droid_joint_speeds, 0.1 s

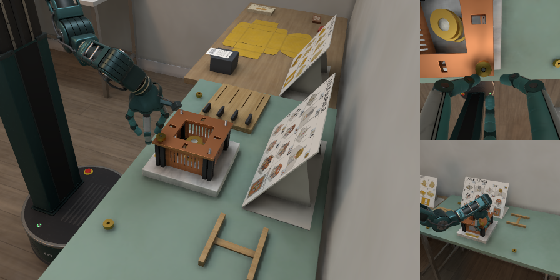R joints 34 37 64 41 -100 96, 532 -219 144, 0 0 -100, -54 -84 0, 42, tips 0 -29 153, 25 15 152, -26 15 153. Torso joints 811. Base. Camera 933 -936 768, -23 75 -62, 94 33 5

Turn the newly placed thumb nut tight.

[-0.10, 0.17, -0.32, -0.02, 0.18, -0.03, 0.71, 0.000, 0.010, -0.006, 0.000, 0.000, 0.000, 0.000, 0.000, 0.000, 0.000, 0.000, 0.000, 0.00]
